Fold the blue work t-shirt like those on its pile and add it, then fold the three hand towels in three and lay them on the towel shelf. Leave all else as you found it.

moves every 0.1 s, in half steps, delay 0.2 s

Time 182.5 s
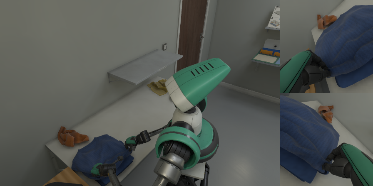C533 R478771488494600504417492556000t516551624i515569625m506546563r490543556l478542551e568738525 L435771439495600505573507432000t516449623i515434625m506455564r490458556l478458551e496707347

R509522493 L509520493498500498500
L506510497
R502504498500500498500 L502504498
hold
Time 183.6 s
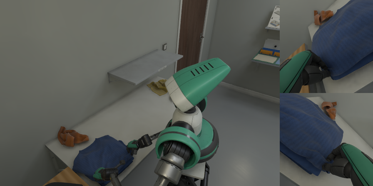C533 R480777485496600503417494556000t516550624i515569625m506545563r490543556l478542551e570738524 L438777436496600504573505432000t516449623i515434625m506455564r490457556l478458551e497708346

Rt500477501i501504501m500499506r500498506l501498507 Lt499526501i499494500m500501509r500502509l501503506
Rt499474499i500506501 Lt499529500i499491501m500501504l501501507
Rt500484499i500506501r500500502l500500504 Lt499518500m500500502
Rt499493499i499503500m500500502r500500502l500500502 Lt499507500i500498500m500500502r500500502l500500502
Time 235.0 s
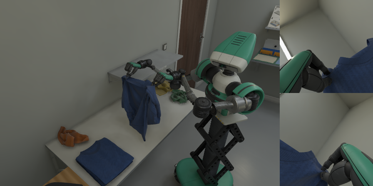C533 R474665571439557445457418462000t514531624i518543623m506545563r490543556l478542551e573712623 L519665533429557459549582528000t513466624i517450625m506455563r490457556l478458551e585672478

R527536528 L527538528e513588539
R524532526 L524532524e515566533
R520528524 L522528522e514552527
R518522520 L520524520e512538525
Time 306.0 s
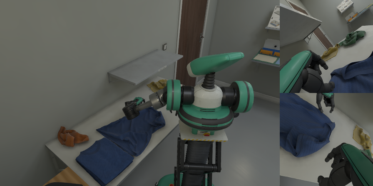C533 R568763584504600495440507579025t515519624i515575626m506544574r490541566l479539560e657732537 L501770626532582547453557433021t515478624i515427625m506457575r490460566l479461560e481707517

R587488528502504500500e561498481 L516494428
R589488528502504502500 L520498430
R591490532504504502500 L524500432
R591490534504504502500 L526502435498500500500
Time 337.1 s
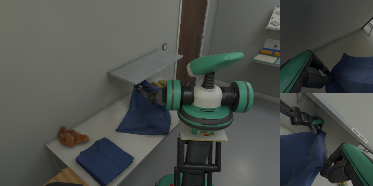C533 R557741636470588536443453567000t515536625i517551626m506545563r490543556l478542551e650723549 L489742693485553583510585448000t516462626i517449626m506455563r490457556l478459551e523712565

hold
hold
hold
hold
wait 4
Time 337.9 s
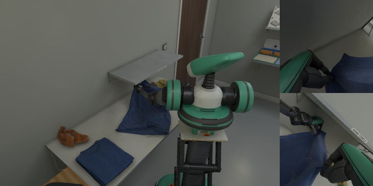C533 R557741636470588536443453567000t515536625i517551626m506545563r490543556l478542551e650723549 L489742693485553583510585448000t516462626i517449626m506455563r490457556l478459551e523712565

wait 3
R511512493498500498500 L509510493500502500500
R523524488496500496500 L521524488498504500500
R533536483493500495500 L535536483494504501500
R538540481491500493500 L540540480494504499500
R546550478491500491500 L546548476494506499500
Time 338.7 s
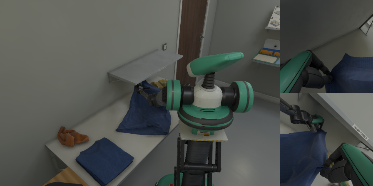C533 R560745635471590534442455568000t515536625i517551626m506545563r490543556l478542551e652724548 L492745691486554583509584446000t516462626i517449626m506455563r490457556l478459551e524714563

R550554475489500491500 L548554476492506499500
R552558475487500491500 L554558475492508499500
R556560475487500489500 L556558475492508499500
R558560477487498489500e543500488 L558560475488510499500
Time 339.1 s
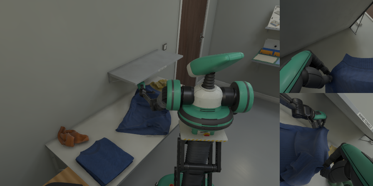C533 R570755630477593528440464571000t515536625i517551626m506545563r490543556l478542551e658727544 L502756686490559580507581441000t516462626i517449626m506455563r490457556l478459551e528722557

R558558477485498487500e541496492 L558558477486510499500
R559556481485498487500 L556556479486510499500
R555556481485496487500 L557556481486510499500
R551550483487496489500 L551550485486510499500
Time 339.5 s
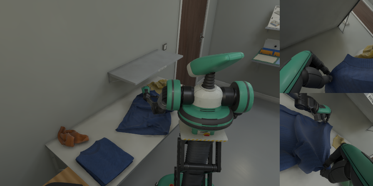C533 R582768625484597518437476574000t515536625i517551626m506545563r490543556l478542551e667728541 L514768681496566575503575434000t515462626i517449626m506455563r490457556l478459551e531727552

R547542486489498489500 L547544486488508499500
R539536488489498491500 L537536489490506499500
R531530491491498493500 L531530491492506501500
R518516494 L516514497496504500500
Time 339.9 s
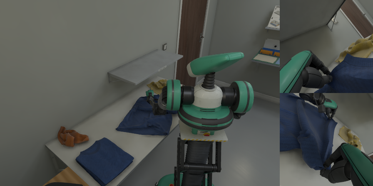C533 R593778621492599509434488574000t515536625i517551626m506545563r490543556l478542551e672727540 L524779678501572569500569428000t515462626i517449626m506455563r490457556l478459551e532728551

R506506497 L506504497
hold
hold
hold
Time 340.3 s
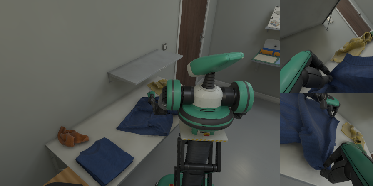C533 R596782620494600506433491574000t515536625i517551626m506545563r490543556l478542551e674727539 L528782677502574567498567426000t515462625i517449626m506455563r490457556l478459551e533728551

hold
L500498502
hold
hold
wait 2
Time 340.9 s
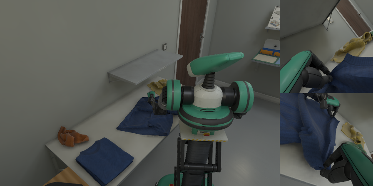C533 R596782621494600506433491574000t515536625i517551626m506545563r490543556l478542551e674727539 L528782677502574567498567426000t515462625i517449626m506455563r490457556l478459551e533728551

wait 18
R502498502500498500500 L500506504498500500500
R505498506500494500500 L505510508496500500500
R507500507500492500500 L507512511494500501500
R507502505500494500500 L509512509
R506500503500496500500 L507508505496500500500
R502498502 L504502502498500500500
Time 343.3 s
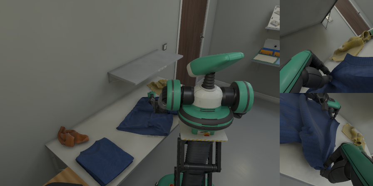C533 R596782621494600506431491571000t515536625i517551626m506545563r490543556l478542551e674726540 L528784678502576565498565424000t515462625i517449626m506455563r490457556l478459551e534726554

L498498500
hold
hold
hold
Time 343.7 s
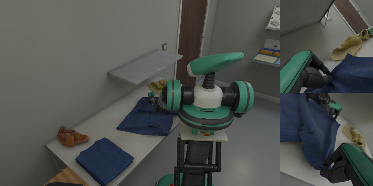C533 R597782622494600506429491570000t515536625i517551626m506545563r490543556l478542551e675726541 L529785679502577564498564423000t515462625i517449626m506455563r490457556l478459551e535724556

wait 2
Lt502475490i504521490
Lt501488495i501509496m500501503r500501502l500501501
Lt500508499i499489500m500502507r500501505l501502505
Lt500519499i499478500m500501507r500503509l501502508
Lt500521499i499477499m500500505
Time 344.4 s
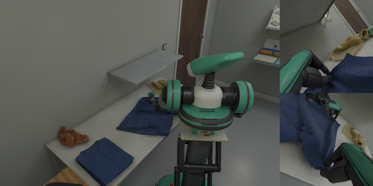C533 R597782622494600506429491570000t515536625i517551626m506545563r490543556l478542551e675726541 L529785679502577564498564423000t515461625i516448626m506456564r490457556l478459551e535724556

Lt500515500i499485500
Lt500505500i499496500m500500502r500500502l500500502
Lm500500503
Li500501500m500500503r500500501
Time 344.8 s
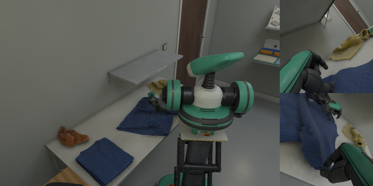C533 R597782622494600506429491570000t515536625i517551626m506545563r490543556l478542551e675726541 L529785679502577564498564423025t515481624i515425625m506457571r490460565l479461559e535724556

hold
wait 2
L497482494502500500500
L497464486
L498452476504500500500
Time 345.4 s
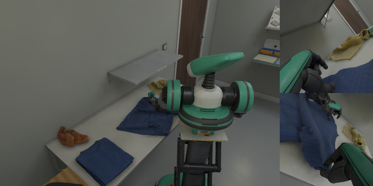C533 R597782622494600506429491570000t515536625i517551626m506545563r490543556l478542551e675726541 L529785679502577564498564423025t515481624i515426625m506457574r490460566l478461560e535724556

L499446470
L501448464
L502454458496502500500e399488453
L506460451490502499500
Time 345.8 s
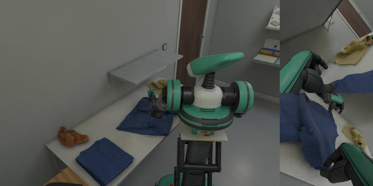C533 R597782622494600506429491570000t515536625i517551626m506545563r490543556l478542551e675726541 L528773673501575566498566425025t515481624i515426625m506457574r490460566l478461560e522731542

L505464443484502499500
L506466435482502500500
L506464429482504502500
L509464425482504502500
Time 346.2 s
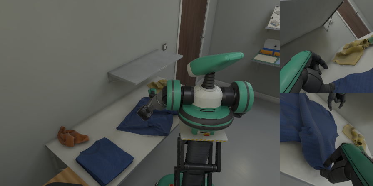C533 R597782622494600506429491570000t515536625i517551626m506545563r490543556l478542551e675726541 L529766663502580560497560420025t515481624i515426625m506457574r490460566l478461560e505725536

L511464421480504502500
L515468416480502502500e439436473
L516472412482502502500e445436473
L516474410484502501500
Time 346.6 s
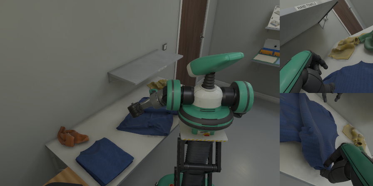C533 R597782622494600506429491570000t515536625i517551626m506545563r490543556l478542551e675726541 L531760646502587548495548413025t515481624i515426625m506457574r490460566l478461560e488714530

L518476410484504499500
L518478412484502499500
L518482414484502501500
L519488418486502501500
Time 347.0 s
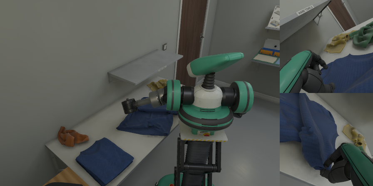C533 R597782622494600506429491570000t515536625i517551626m506545563r490543556l478542551e675726541 L535756626503593538494538408025t515481624i515426625m506457574r490460566l478461560e478701524

L518490426488502501500
L514492436490502501500
L512494449492502501500
L507496471
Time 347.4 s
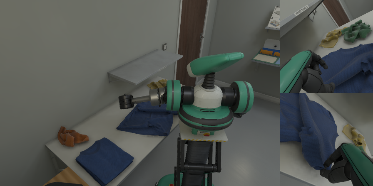C533 R597782622494600506429491570000t515536625i517551626m506545563r490543556l478542551e675726541 L539755608502596528493528404025t515481624i515426625m506457574r490460566l478461560e473689520

hold
L500498500
hold
hold
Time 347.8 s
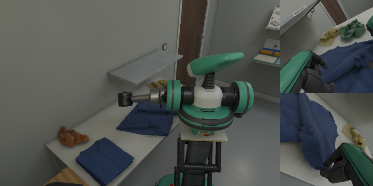C533 R597782622494600506429491570000t515536625i517551626m506545563r490543556l478542551e675726541 L540754603502597526492526404025t515481624i515426625m506457574r490460566l478461560e472684519

hold
R502500500
B500500501
R504500502500502500500 B499499503
R504498502 B499499504
R506498499500502500500 B499499505
R508498501500502500500 B499499505
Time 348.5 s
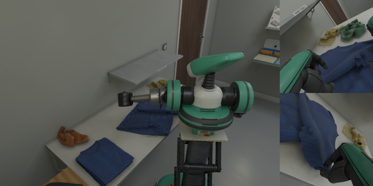C533 R597782622494600506430491570000t515536625i517551626m506545563r490543556l478542551e675726541 L540754602502597526492526404025t515481624i515426625m506457574r490460566l478461560e472684519

R508500503 B499498506
R508500503500504500500 B499497508
R510500503 B499497509
R512500503500504500500 B498497510
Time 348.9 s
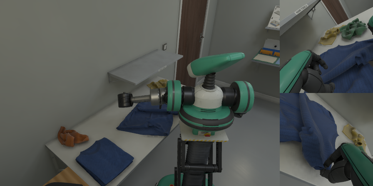C533 R597782622494600506429491570000t515536625i517551626m506545563r490543556l478542551e675726541 L539754601502597526494526404025t515481624i515426625m506457574r490460566l478461560e472684517

R514498503500504498500 B498497510
R514498503500504498500 B498497511
R514500505500506500500 B498497512
R517502507500506500500 B498496514
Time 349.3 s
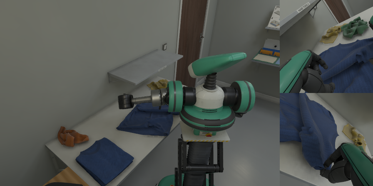C533 R597781622494600506429492570000t515536625i517551626m506545563r490543556l478542551e676726542 L537754598501597526497526403025t515481624i515426625m506457574r490460566l478461560e473684512

R516500505500506500500 B498496515
R518498504500506500500 B498496515
R520500504500506500500 B497496516
R521500506500506500500 B497495517
